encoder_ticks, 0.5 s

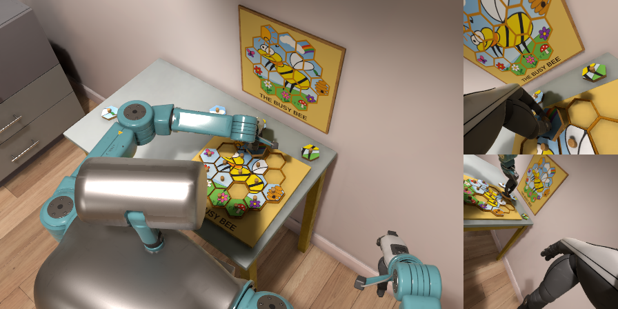R joints 76 119 -54 135 103 -50 7, 379 -403 192, 0 0 -100, 97 26 0, 96, tips 15 -12 123, 21 106 124, 4 106 125. L joints 104 13 -95 81 52 -83 89, 643 46 80, -1 1 -100, -96 -28 1, 0, tips 16 -36 124, 16 -58 126, 7 -45 63. Torso joints 169. Base. Camera -67 -317 1104, 50 32 -80, 48 -88 -5
2915,3404,1436,3588,3218,1474,2126,96,15,-12,123,21,106,124,4,106,125,3227,2191,966,2975,2645,1103,3062,0,16,-36,124,16,-58,126,7,-45,63,169,0,0,2048

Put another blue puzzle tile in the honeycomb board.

2915,3404,1435,3587,3218,1475,2125,96,15,-12,123,21,106,124,4,106,125,3206,2088,970,2847,2637,1188,2960,0,16,-47,121,18,-48,122,7,-45,63,169,0,0,2048
